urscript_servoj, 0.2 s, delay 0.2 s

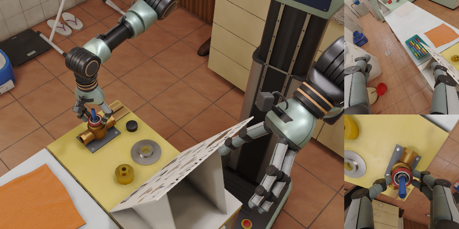R joints 4 23 83 23 -88 70, 435 -390 93, 0 0 -100, 30 -95 0, 42, tips 0 -30 145, 12 29 146, -12 29 146. L joints 26 -7 123 10 -103 49, 590 152 485, 70 -28 -66, -60 -72 -34, 126, tips 0 75 145, 12 -74 147, -12 -74 147. Torso joints 931. Base. Camera 938 245 1036, -53 -36 -77, -57 82 1
servoj([0.0666, 0.4045, 1.4554, 0.4048, -1.5303, 1.2207]) # right
rq_move(170) # right
set_thumb([0.000, -0.030, 0.145]) # right
set_index([0.012, 0.029, 0.146]) # right
set_middle([-0.012, 0.029, 0.146]) # right
servoj([0.4468, -0.1160, 2.1533, 0.1750, -1.7901, 0.8479]) # left
rq_move(0) # left
set_thumb([0.000, 0.075, 0.145]) # left
set_index([0.012, -0.074, 0.147]) # left
set_middle([-0.012, -0.074, 0.147]) # left
set_torso([0.931])
set_base([0.000, 0.000, 0.0000])

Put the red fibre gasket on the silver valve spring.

servoj([0.0705, 0.3965, 1.4306, 0.3972, -1.5108, 1.2123]) # right
rq_move(199) # right
set_thumb([0.000, -0.028, 0.145]) # right
set_index([0.012, 0.027, 0.146]) # right
set_middle([-0.012, 0.027, 0.146]) # right
set_base([0.000, 0.000, 0.0002])
